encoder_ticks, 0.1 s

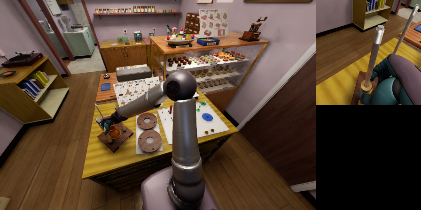R joints 6 35 44 108 12 6 -6, 472 345 183, -21 42 -88, 89 46 0, 9, tips 15 29 124, 16 61 126, 6 45 64, -10 42 57, -22 42 51. Torso joints 704. Base. Camera 21 130 774, 68 -22 -70, -30 -95 0
2120,2450,2548,3276,2181,2112,1985,9,15,29,124,16,61,126,6,45,64,-10,42,57,-22,42,51,704,0,0,2048

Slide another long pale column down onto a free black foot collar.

2117,2475,2544,3283,2173,2085,1977,0,16,36,122,17,55,124,6,45,64,-10,42,57,-21,41,52,704,0,0,2048
